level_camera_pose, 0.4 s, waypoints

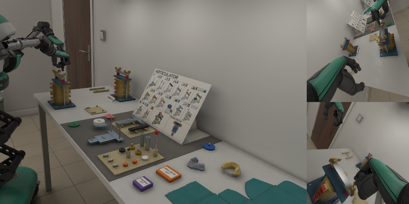R -509 283 1392, 10 97 24, 42 -26 87, 0, tips 21 44 80, 17 48 125, 7 44 75, -10 40 66, -22 38 60. L -659 250 1697, 0 100 -1, -95 0 32, 36, tips 15 -21 124, 24 -72 125, 7 -73 125, -10 -40 66, -21 -39 59. Base. Camera 513, 2 31 95, 100 -6 0
R373571598510597524542474587000t500500500i500500500m500500500r500500500l500500500 L335562674500600499405500532036t500500500i500500500m500500500r500500500l500500500 B500500500

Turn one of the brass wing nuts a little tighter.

R372576597510597523543475587000t499500501m500501500 Lr500500499
